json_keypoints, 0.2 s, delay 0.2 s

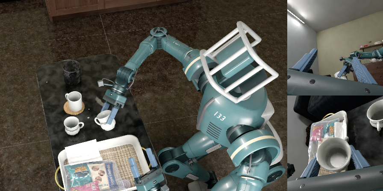R 486 -209 153, 57 53 -63, 24 -84 -49, 65. L 418 58 232, 16 -76 63, -84 -43 -32, 86. Camera 717 821 1483, -24 -62 -74, -95 31 5
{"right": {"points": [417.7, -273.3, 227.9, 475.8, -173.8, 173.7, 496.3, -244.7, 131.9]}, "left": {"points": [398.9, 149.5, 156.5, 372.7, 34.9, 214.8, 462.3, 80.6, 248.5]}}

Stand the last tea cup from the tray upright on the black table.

{"right": {"points": [414.7, -292.5, 191.5, 484.2, -214.7, 121.3, 505.9, -284.8, 105.3]}, "left": {"points": [398.9, 149.3, 156.4, 372.7, 34.9, 214.9, 462.3, 80.7, 248.5]}}
